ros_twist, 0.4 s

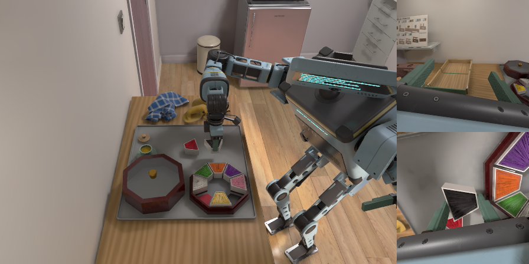R 488 -193 93, 0 0 -100, 37 93 0, 56. L 430 453 388, 97 -25 -7, -26 -92 -30, 110. Base. Camera 954 577 970, -34 -66 -67, -89 45 0

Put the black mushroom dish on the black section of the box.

right_twist: {linear: {x: 0.014, y: 0.066, z: 0.011}, angular: {x: 0.02, y: 0.00, z: -0.74}}
right_gripper: {position: 0.051}
left_twist: {linear: {x: 0.000, y: 0.000, z: 0.000}, angular: {x: 0.00, y: 0.00, z: 0.00}}
left_gripper: {position: 0.110}
cmd_vel: {linear: {x: 0.000, y: 0.000}, angular: {z: 0.000}}
